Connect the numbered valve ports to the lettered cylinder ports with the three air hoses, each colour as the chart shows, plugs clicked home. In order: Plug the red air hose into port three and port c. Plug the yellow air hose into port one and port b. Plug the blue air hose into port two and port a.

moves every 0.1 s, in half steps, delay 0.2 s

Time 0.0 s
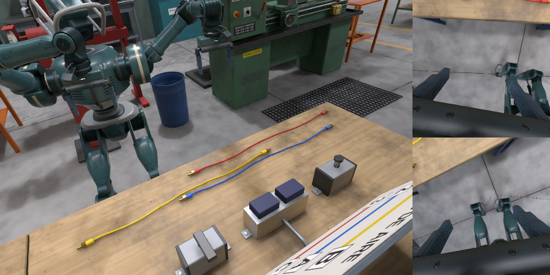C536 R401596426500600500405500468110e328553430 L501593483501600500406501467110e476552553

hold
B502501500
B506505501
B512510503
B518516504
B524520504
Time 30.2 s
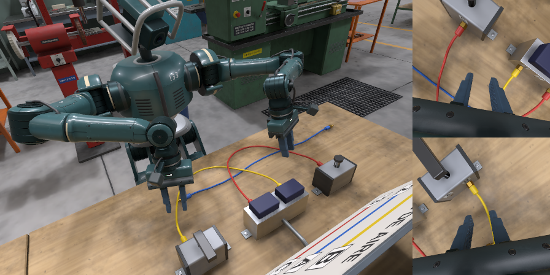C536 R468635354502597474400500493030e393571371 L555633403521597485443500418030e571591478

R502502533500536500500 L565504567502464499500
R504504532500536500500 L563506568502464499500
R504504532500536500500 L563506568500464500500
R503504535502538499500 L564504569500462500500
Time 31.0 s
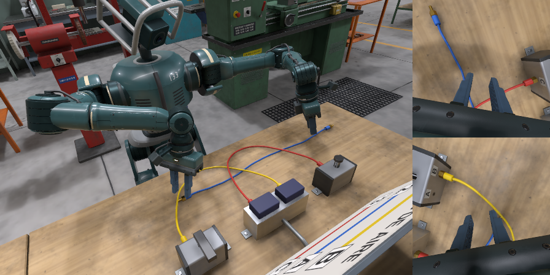C536 R470636369487596477413500548030e403567374 L584635434525597498496499400030e570595507

R502518533500538500500 L563518568500464500500
R503520535501536502500 L563520568500464500500
R505520534500536500500e525500506 L563520568500464500500
R504518529500532500500e520498507 L555518561500468500500
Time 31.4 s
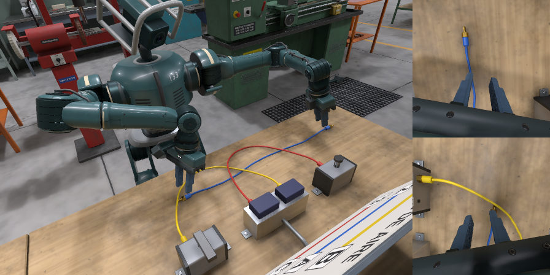C536 R470639376481596481430500571030e408567375 L598639449525597506523500403030e568596517

R504516525500528500500 L548516551502472499500
R502512519502520499500 L533512535502480499500
R501506512502512499500 L520506523500488500500
L508502511
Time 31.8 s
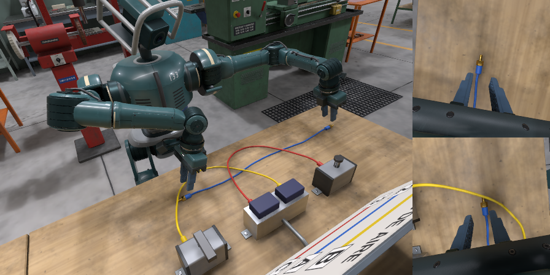C536 R471643382477596486448500586030e413568376 L610643461523597512546500411030e566597522

hold
R500502500
hold
hold
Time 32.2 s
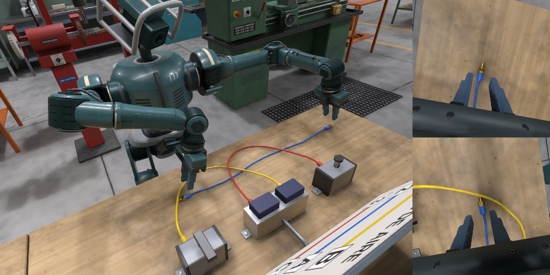C536 R471644383477597488451500587030e414568376 L612643464522597512549500413030e565597523

hold
R499510498 L499510498
R497522500500502500500 L499524498
R496538498 L498538497
R496548498500502500500 L496548498500498500500
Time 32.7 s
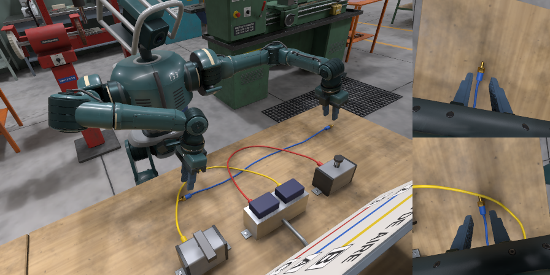C536 R471645383477597488451500587030e414569376 L612644463522597512548500413030e565597523

R496548498 L496546498
R500536500 L499536498
R500524500 L500524500
R500514500 L500514500
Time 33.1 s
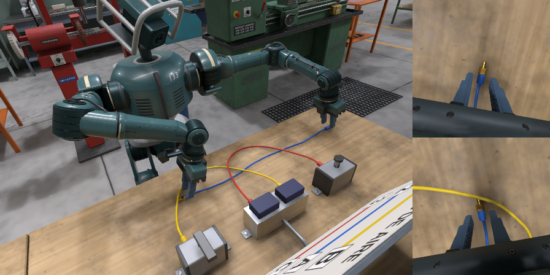C536 R470654383477597488453499588030e415573375 L611653463522597513549500413030e565597523

L500506500
R500502500
hold
R500500500500500500470 L500500500500500500470
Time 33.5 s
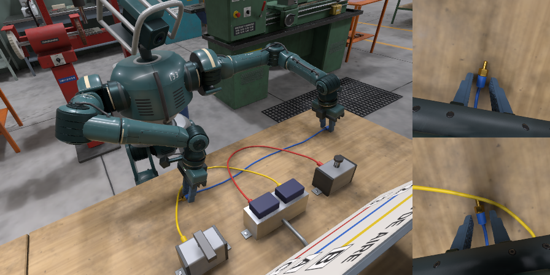C536 R470658383477597488453500588030e416575374 L611657463522597513549500413030e565597523

hold
hold
hold
hold
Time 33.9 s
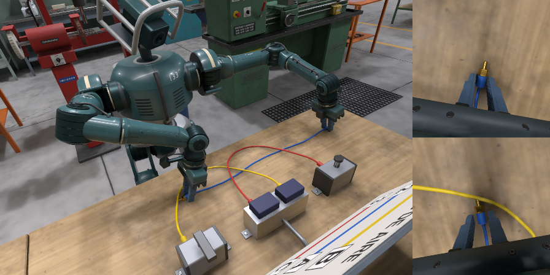C536 R470658383477597488453500588021e416575374 L611657463522597513549500413016e565597523

hold
R504498502 L497492500
R512494506 L495482496
R518480511 L491468494
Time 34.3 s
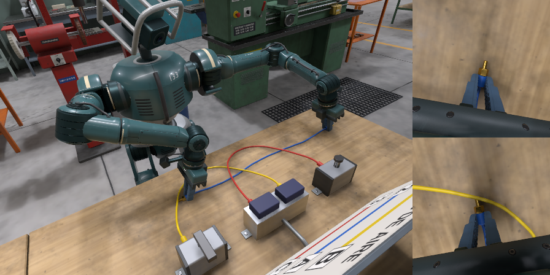C536 R470658383477597488453500588013e416575374 L611657463522597513549500413013e565597523

R522460513 L487456492
R520454510 L488458494
R513462508 L492472496
R505474504 L495486496
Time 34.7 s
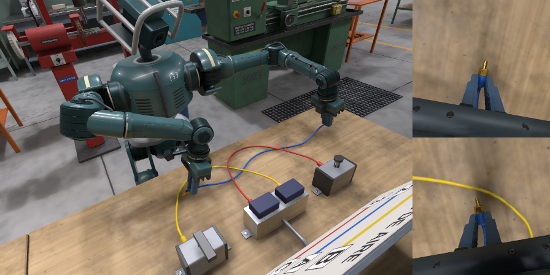C536 R474653385477597488453500588013e418574376 L609651462523597512549500413013e565597523

hold
hold
hold
hold
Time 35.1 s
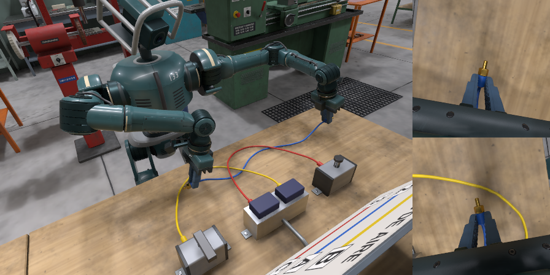C536 R476647386477597488453500588013e419571377 L608647461522597513549500413013e565597523

R500496497500496500500 L494496495500504500500
R501492494500492500500 L485492486500508500500
R501486492500486500500 L472486476500514500500
R500482487500480500500 L461482464500522500500
R500476483500472500500 L449476451500528500500
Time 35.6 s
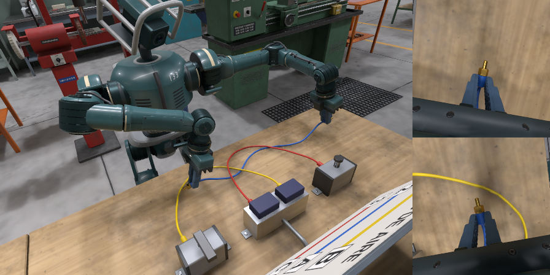C536 R476646385477597487449500586013e418571377 L606645459523597512545500411013e565597523

R502472479500466500500 L437470442500532500500
R500468477500464500500 L432468439500536500500
R500468477500464500500 L431468437500536500500
R502468479500464500500 L433468437500534500500
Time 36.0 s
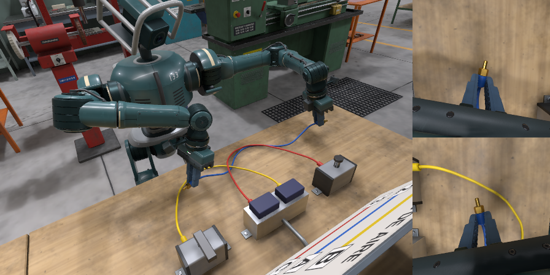C536 R476641381481597483431499572013e416569377 L593640448526596506524500403013e567596519

R502468476500464500500 L432468436501536502500
R500468477500466500500 L432470439501536502500
R502468479499464498500 L432470439498536501500e510490443
R502474479499464498500 L432474439498534501500e507488442
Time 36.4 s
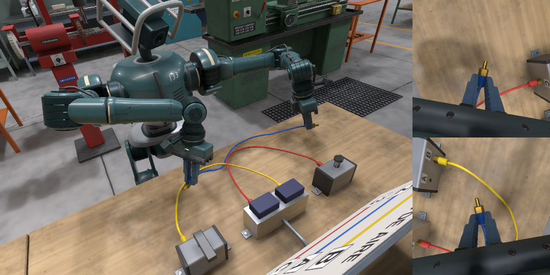C536 R476634376487597478414499550013e411567376 L578633434526597500497500400013e570596509

R502482479498464501500 L431482437500536500500e505488434
R502494479501464502500 L432492439500536500500
R502500479500464500500 L431502437498536501500
R502512479500464500500 L431512437498536501500
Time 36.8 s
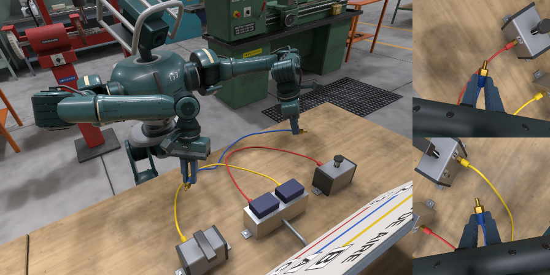C536 R477629371493597475403500524013e407565376 L563628420525597492469500405013e572594495

R503518480500464500500 L431518437500536500500
R502522479500464500500 L431522437500536500500
R502522479500464500500e482510493 L429522438500536500500e487500430
R502522479500464500500e482512493 L430522440500534500500
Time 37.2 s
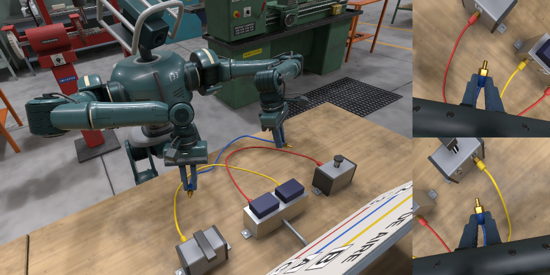C536 R477631367501597474400500497013e403568373 L547630406522597486444500417013e571594480

R502522479500466500500 L435522439498534501500
R502526479500468500500 L443528443498532501500
R504530479500472500500 L455530449498528501500
R507536480500476500500 L470534460498524501500
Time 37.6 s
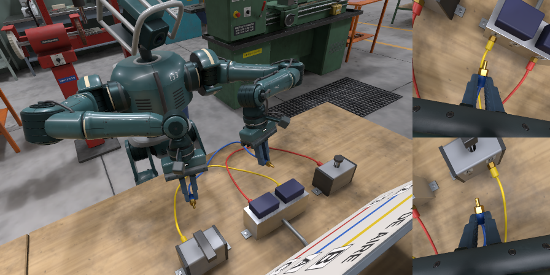C536 R477636363507597475404500473013e400572372 L533635394518597481426500432013e567595464

R510536480500482500500 L485538466500518500500
R510536483499488498500 L496536475500512500500
R509532486499492498500 L505530484498508501500
R506522491500494500500 L506520491498506501500
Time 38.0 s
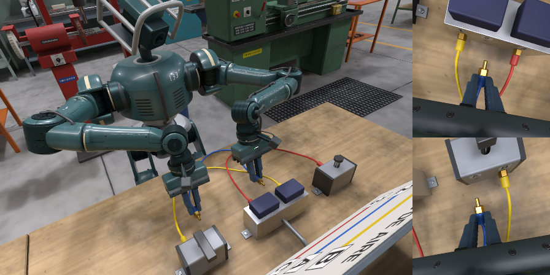C536 R479644357511597477411500455013e399577370 L526644384514597478415500448013e563599456

R505512494 L505514494
R502506496 L502506496
hold
hold
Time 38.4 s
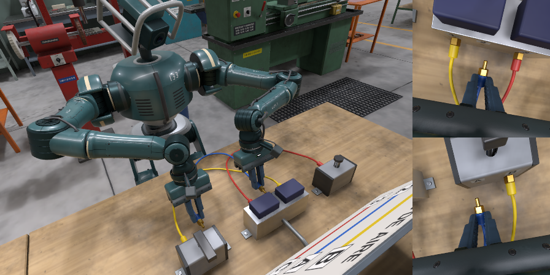C536 R480649355512597478413500451013e400581369 L527648381512597477413500451013e563601456

hold
L500500500
hold
R499500496 L506502498
R500500487500498500500 L514502495
R502502479 L520502490
R502502473 L524502485e500494500
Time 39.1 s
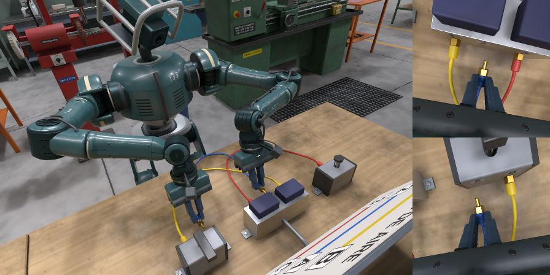C536 R480649355512597477413500452013e400581369 L528648381512597477413500451013e563601456

R505502476 L521502482
R509502478 L514500479
R512502479 L512500479
R512500479 L512498479
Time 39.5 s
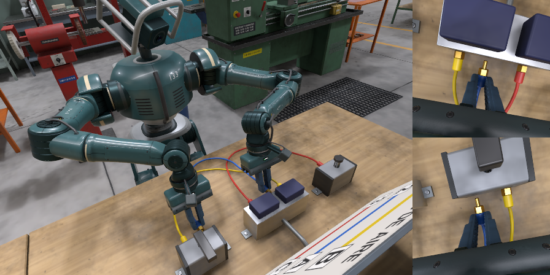C536 R481649350512597478413500451013e400582369 L532649378512597477413500451013e563601455

R514500475 L514500475
R514500475 L514500475
R515500474 L515500474
hold
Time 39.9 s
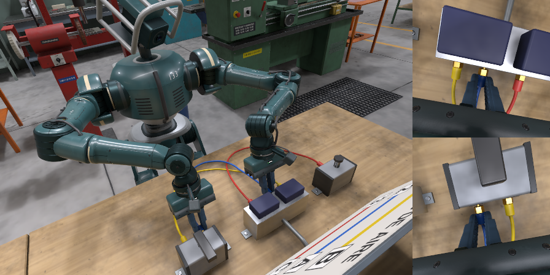C536 R482650347511597479413499451013e403583369 L534649376512597479413500451013e562601453

R508500487 L506500485
R504500492 L504500492
R502500499 L500500497
R498500501 L498500501
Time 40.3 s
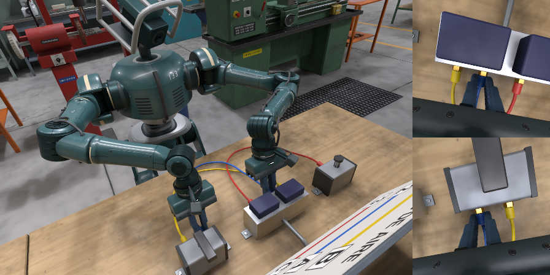C536 R483650346511597479413499451013e404584369 L534649375512597480413500451013e561601452

R500498503
hold
hold
R498498501500500500517 L498498501500500500517
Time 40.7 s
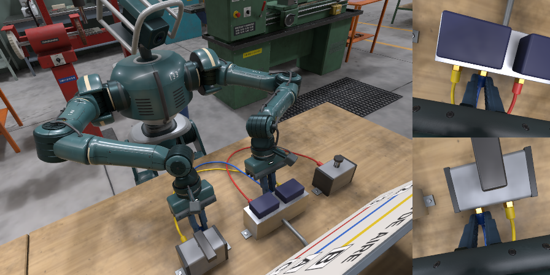C536 R483650346512597478413500451013e403583369 L534649375512597478413500451013e562601453

hold
hold
hold
hold
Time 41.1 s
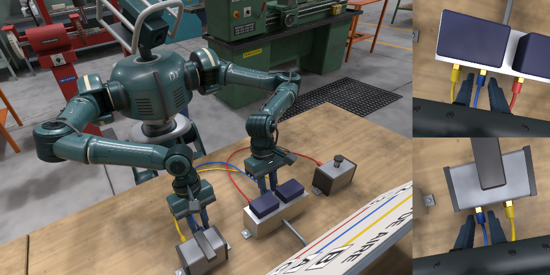C536 R482649346512597478413500451028e403583369 L534649375512597478413500451030e562601453

hold
R501496502 L500498500
R500490503 L500490503
R496478508 L498476507
R491462514 L492462513
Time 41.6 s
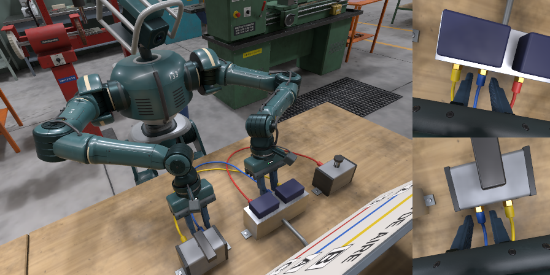C536 R482649346512597478413500451030e402583369 L534648375512597478413500451030e562601454

R484446522500500500503 L488446524500500500503
R477432530e488482501 L486432535e509466516
R471422534500500500507e466454511 L488422544500500500507e510460520
R459414535 L489414553
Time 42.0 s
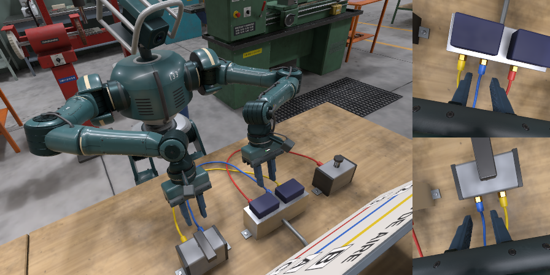C536 R480639350512597477413500451033e399578369 L532638379512597478413500451033e563598455

R457416532500500500507 L492418553502500499507
R460428527 L497428547
R469446518 L499446536
R480464513501500502503 L501464524500500500503
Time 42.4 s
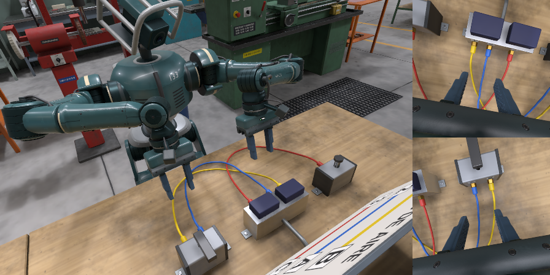C536 R472621358513596477413500451048e391569372 L530620390513597477413500451047e565590460

R490480507 L500480513
R496492501
hold
hold
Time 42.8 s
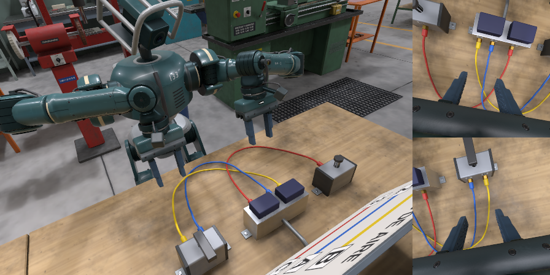C536 R468614360513597478413500451051e386565374 L530613395513597477413500451050e566586463

hold
hold
hold
hold
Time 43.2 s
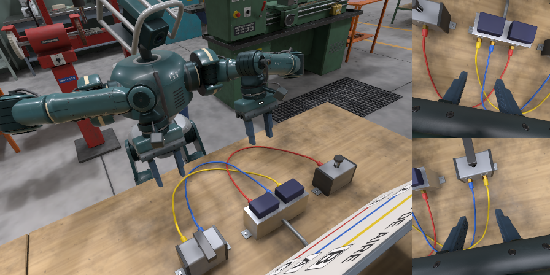C536 R468614360512597478413500451051e386565374 L530613395513597478413500451050e566586463

hold
hold
hold
hold
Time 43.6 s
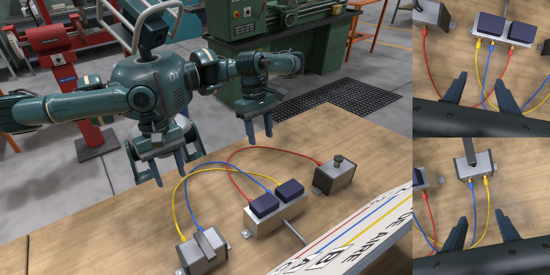C536 R468614360512597478413500451051e386565374 L530613395513597478413500451050e566586463

done
